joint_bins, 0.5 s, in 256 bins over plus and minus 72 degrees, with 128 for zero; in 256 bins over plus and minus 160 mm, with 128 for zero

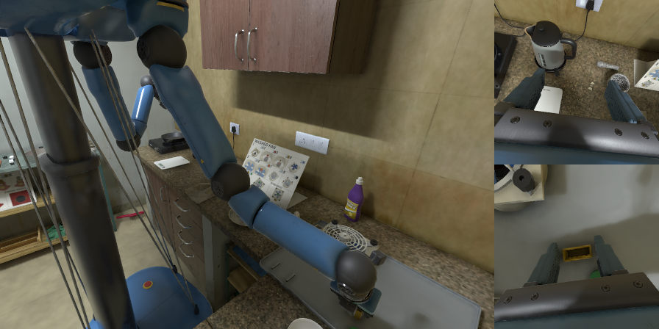R joints 87 31 49 31 -78 91, 215 -748 782, 50 -4 -87, -8 -100 0, 54. L joints 28 10 134 27 -104 158, 513 338 1087, 70 -12 -71, -16 -99 0, 94. Torso joints 696. Base. Camera -283 -775 1326, 73 57 -39, 63 -78 3

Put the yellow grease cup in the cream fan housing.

128 127 132 128 125 129 112 128 128 128 128 128 128 255 128 128 128 128
